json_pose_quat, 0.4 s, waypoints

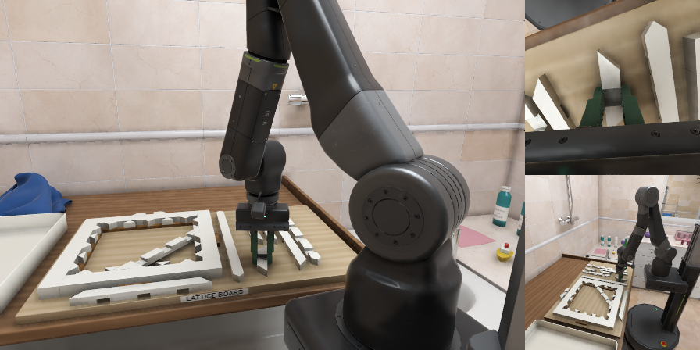R 369 96 833, 0 0 -100, 32 95 0, 21. Base. Camera -267 312 1201, 92 -31 -26, -32 -95 1
{"arm": {"position": [0.369, 0.096, 0.833], "rotation": [0.001, 0.165, 0.986, 0.000], "gripper": 0.021}, "base": [0.000, 0.000, 0.000]}

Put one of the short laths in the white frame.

{"arm": {"position": [0.399, 0.135, 0.873], "rotation": [-0.001, 0.168, 0.986, -0.001], "gripper": 0.000}, "base": [0.001, 0.000, 0.000]}
